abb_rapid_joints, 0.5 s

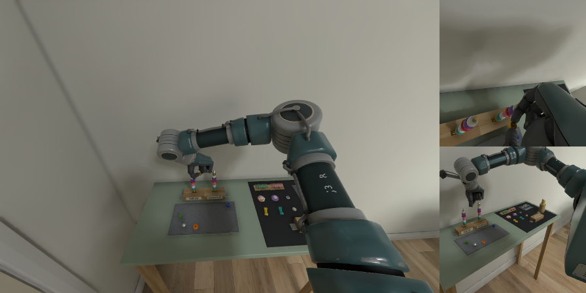R joints 111 27 -114 95 79 -98 128, 575 -132 161, -2 0 -100, 43 -90 0, 2, tips 18 34 106, 18 58 108, 7 45 65, -10 42 57, -21 41 52. Torso joints 630. Base. Camera 137 -37 573, 79 -32 -53, -38 -93 0
MoveAbsJ [111.3,27.4,-114.3,95.4,79.2,-98.3,127.9], vmax, fine, tool0;
g_MoveTo 2.3;
Set_thumb [17.8,34.0,106.0];
Set_index [18.3,57.8,107.9];
Set_middle [6.6,44.8,64.6];
Set_ring [-10.0,42.3,57.3];
Set_little [-21.4,40.9,52.1];
Set_torso [629.7];
Set_base [0.0,0.0,0.0];

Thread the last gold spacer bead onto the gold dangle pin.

MoveAbsJ [108.0,21.1,-113.6,85.2,78.1,-96.8,124.9], vmax, fine, tool0;
g_MoveTo 0.0;
Set_thumb [18.3,37.3,105.0];
Set_index [18.9,54.2,106.3];
Set_middle [6.6,44.9,64.7];
Set_ring [-10.1,42.6,57.1];
Set_little [-21.0,40.9,52.0];
Set_base [-0.1,0.1,0.0];
